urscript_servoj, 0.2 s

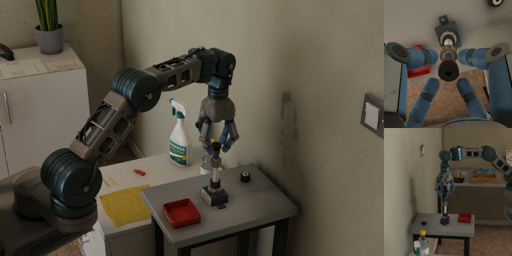R joints 89 -87 42 56 -1 82 82, 552 -186 204, 0 0 -100, 12 -99 0, 45, tips 0 -32 158, 32 0 157, 0 32 157, -32 0 157. Torso joints 547. Base. Camera -509 -1151 1028, 62 63 -47, 71 -70 1
servoj([1.5578, -1.5147, 0.7318, 0.9784, -0.0134, 1.4330, 1.4232])
rq_move(184)
set_thumb([0.000, -0.032, 0.158])
set_index([0.032, 0.000, 0.157])
set_middle([0.000, 0.032, 0.157])
set_ring([-0.032, 0.000, 0.157])
set_torso([0.547])
set_base([0.000, 0.000, 0.0000])

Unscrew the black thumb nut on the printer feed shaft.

servoj([1.5342, -1.4913, 0.7099, 1.0185, -0.0146, 1.4145, 1.9137])
rq_move(183)
set_index([0.032, 0.000, 0.158])
set_ring([-0.032, 0.000, 0.158])
set_base([0.000, 0.000, 0.0003])
